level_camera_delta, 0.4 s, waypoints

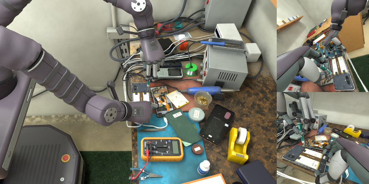R 13 753 522, 3 87 50, 100 -6 4, 38, tips 16 6 133, 15 82 134, 7 35 80, -9 32 70, -22 32 62. L 42 668 620, 2 99 -10, -35 10 93, 3, tips 15 -33 139, 24 -49 140, 7 -54 141, -9 -29 61, -22 -33 54. Camera 1549, 1 78 63, 100 -1 0

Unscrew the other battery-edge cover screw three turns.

R500500500500500500498t498501501i500498500m500500500r500500499l500500500 L498501498499447498497t501493498i499503499m499506497r500500500l500500500
